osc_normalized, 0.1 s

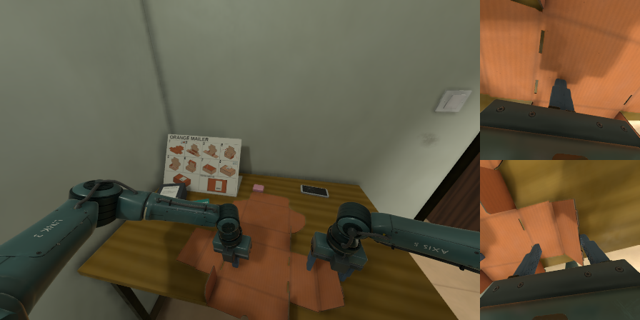R 404 -179 76, 0 4 -100, -11 -99 -4, 76. L 409 85 15, -1 -9 -100, -10 -99 9, 0. Base. Head 11 29. Camera 116 16 574, 86 16 -49, 18 -98 0

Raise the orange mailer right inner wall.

[-0.006, -0.021, 0.031, 0.040, -0.005, 0.003, -0.36, 0.000, 0.000, 0.000, 0.000, 0.000, 0.000, 1.00, 0.000, 0.000, 0.000, 0.000, 0.000]
